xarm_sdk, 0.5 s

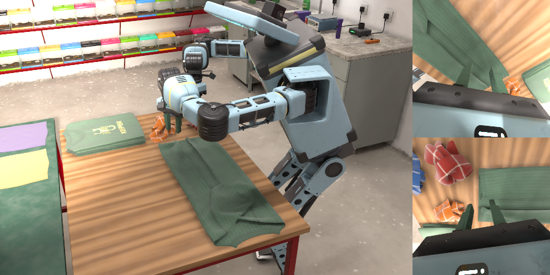R 410 -124 949, 1 0 -100, -54 84 -1, 36. L 503 106 972, 0 0 -100, 80 -60 0, 40. Base. Camera 451 1425 1693, -5 -86 -50, -100 7 -2
right.set_servo_cartesian([409.9, -124.3, 948.9, -179.6, 0.5, -147.2])
right.set_gripper_position(279)
left.set_servo_cartesian([503.0, 105.6, 971.5, -179.7, 0.0, 53.3])
left.set_gripper_position(305)
base.move(0.0, 0.0, 0.0)

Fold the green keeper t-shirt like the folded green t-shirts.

right.set_servo_cartesian([394.6, -126.8, 904.5, -181.0, 0.5, -154.0])
left.set_servo_cartesian([516.8, 25.9, 925.4, -178.4, -0.4, 38.0])
